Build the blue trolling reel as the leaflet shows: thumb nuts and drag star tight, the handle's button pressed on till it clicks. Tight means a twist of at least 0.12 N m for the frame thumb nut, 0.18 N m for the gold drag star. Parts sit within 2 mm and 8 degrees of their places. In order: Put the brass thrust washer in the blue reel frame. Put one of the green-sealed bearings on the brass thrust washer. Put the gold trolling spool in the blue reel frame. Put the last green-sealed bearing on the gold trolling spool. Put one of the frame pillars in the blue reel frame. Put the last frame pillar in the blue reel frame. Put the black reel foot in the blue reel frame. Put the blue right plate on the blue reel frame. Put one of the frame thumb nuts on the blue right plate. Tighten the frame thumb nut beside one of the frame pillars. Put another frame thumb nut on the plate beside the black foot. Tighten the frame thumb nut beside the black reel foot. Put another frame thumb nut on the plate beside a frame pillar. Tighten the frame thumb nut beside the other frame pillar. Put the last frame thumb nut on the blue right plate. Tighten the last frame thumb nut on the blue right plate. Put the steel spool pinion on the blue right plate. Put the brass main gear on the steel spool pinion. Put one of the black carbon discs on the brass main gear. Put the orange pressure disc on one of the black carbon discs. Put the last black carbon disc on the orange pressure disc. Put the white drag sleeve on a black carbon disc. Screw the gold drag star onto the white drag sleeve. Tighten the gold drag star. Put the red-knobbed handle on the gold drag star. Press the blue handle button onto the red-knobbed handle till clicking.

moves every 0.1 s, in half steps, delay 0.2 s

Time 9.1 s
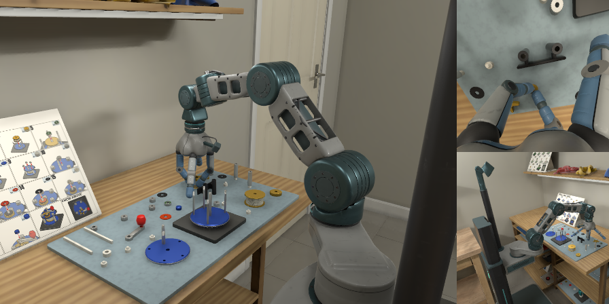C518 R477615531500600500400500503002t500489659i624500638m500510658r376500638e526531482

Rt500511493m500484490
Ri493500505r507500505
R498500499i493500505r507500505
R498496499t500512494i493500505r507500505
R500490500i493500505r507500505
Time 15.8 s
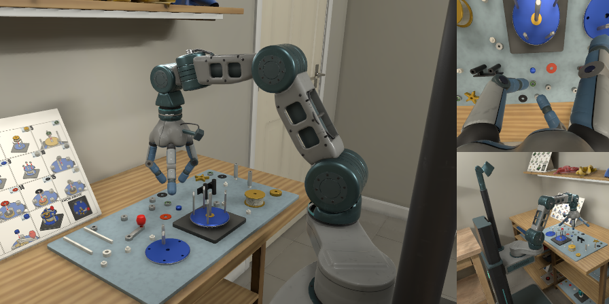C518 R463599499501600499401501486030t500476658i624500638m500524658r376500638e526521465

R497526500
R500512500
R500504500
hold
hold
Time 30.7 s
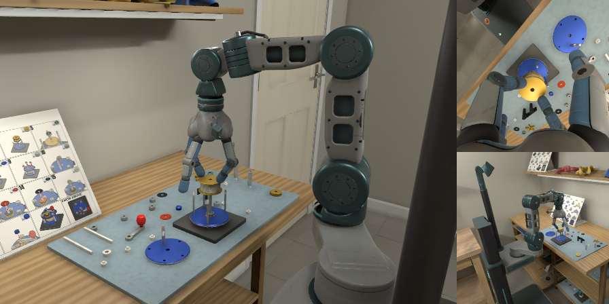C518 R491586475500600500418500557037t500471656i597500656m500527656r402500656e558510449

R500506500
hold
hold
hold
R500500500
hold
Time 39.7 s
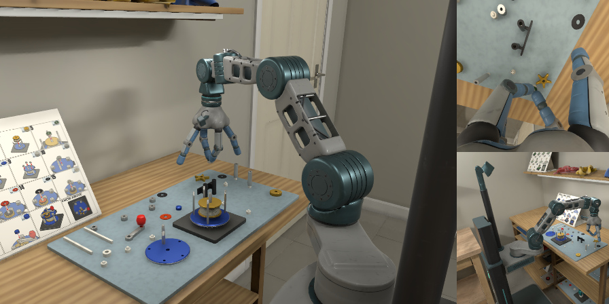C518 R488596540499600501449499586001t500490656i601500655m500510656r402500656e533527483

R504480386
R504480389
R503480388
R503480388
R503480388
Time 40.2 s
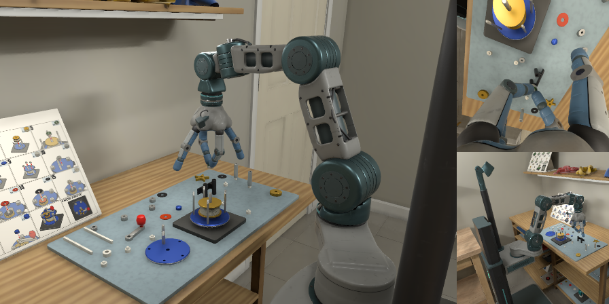C518 R490590511500600501448499586001t500490656i601500655m500510656r402500656e544515464

R504480389
R504484396
R504502421
R501522448
R499530474
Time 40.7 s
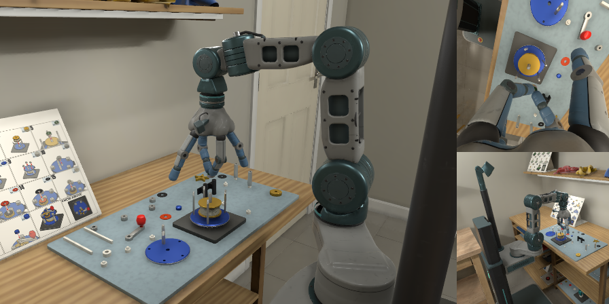C518 R491585482500600501449499586001t500490656i601500655m500510656r402500656e556510451

R499524492
R500514497
hold
hold
hold
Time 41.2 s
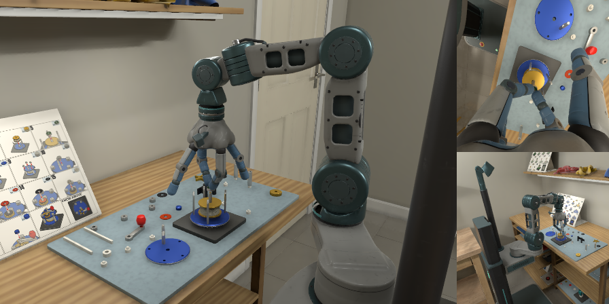C518 R491591475500600500449500586001t500490656i601500655m500510656r402500656e557510449

hold
R499502502500498500500
R499506502
R500508500
R500508500
R500508500
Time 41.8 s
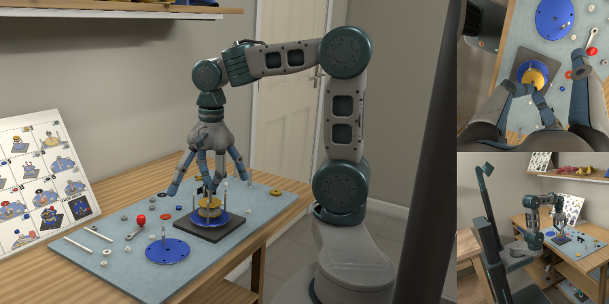C518 R491592475500600500448500585001t500490656i601500655m500510656r402500656e557510450

R500508500
hold
hold
hold
hold
hold
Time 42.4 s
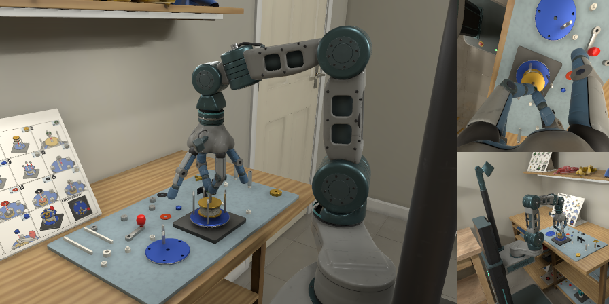C518 R491593475500600500448500585001t500490656i601500655m500510656r402500656e556510450

R500504500
R500508500
Rt500508495i506500496m500487492r494500497
Rt500500499i516500489m500498498r485500491
Rt500495501i517500489m500505501r480500487
Rt500494501i514500490m500507501r482500487
Rt500494502i511500491m500507502r487500491
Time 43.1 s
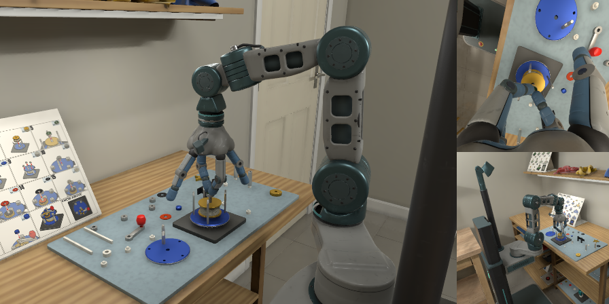C518 R491594475500600500448500585001t500490656i606500652m500510656r397500653e556510450

Rt500497501i507500494m500504501r492500494
Rt500499500m500501500r495500496
hold
hold
R502480504500502500500
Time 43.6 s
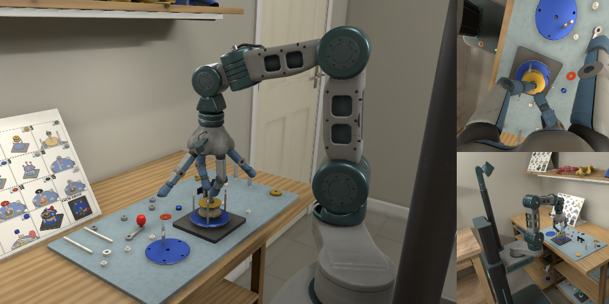C518 R491594475500600500448500585014t500484657i623500639m500516657r377500639e556510450

R505462511500504500500t500494500m500507500
R518464536500512500500t500493500
R530478564500522500500
R540492584500530500500
R542500588501532498500e502506524
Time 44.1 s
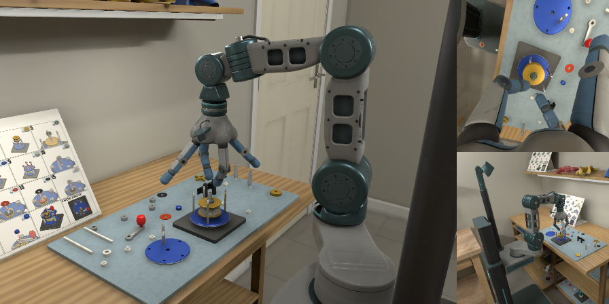C518 R493588480500600500453500588024t500478657i624500638m500521657r376500638e558510450

R544506589501532498500m500501500
R544510589500532500500
R541514590500532500500
R544514589502532501500
R544512589503530500500
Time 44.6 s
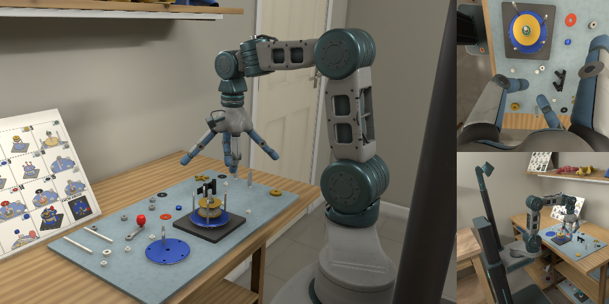C518 R504589504500600499480501598028t500477657i624500638m500523657r376500638e558511456

R544512589503530500500
R539514586501530498500
R538516577502528501500
R527526555502520501500
R515534531503512500500
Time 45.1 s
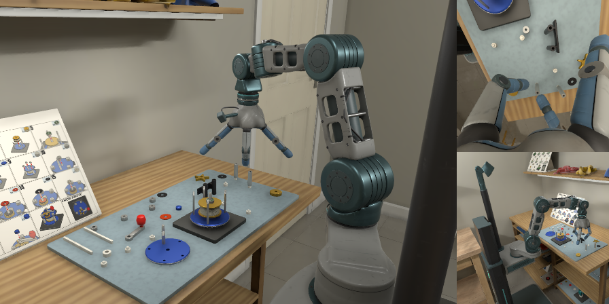C518 R515592527500600499508501600028t500477657i624500638m500524657r376500638e555515467

R505532514
R502524504
R500512500
R498504499500500500500
hold
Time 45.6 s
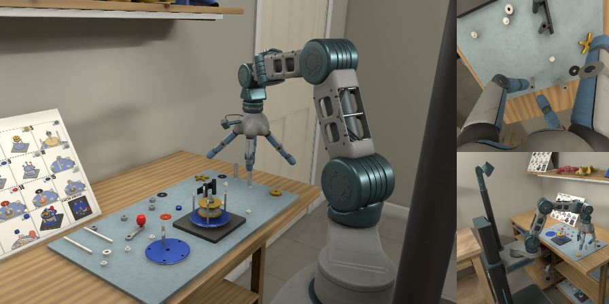C518 R519600533500600500516500599028t500477657i624500638m500524657r376500638e554517472

hold
hold
R500518500
R500534500
R501542498
R501538498
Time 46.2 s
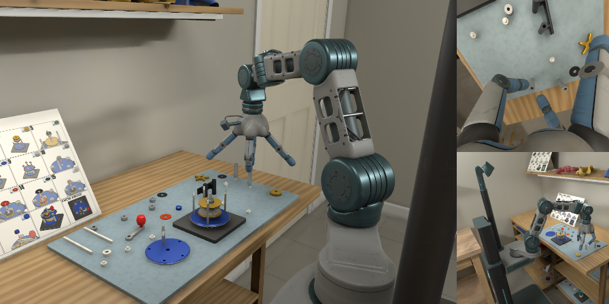C518 R518601533500600500516500599028t500477657i624500638m500524657r376500638e554517473

R501530498
R500520500
R498512499
hold
hold
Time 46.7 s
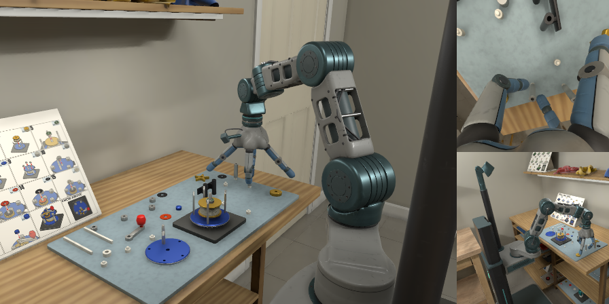C518 R519610533500600500516500599028t500477657i624500638m500524657r376500638e553519475

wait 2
Rt500504500m500496500
hold
Rt500504500m500496500
Rt500504500m500495500
Rt500504500
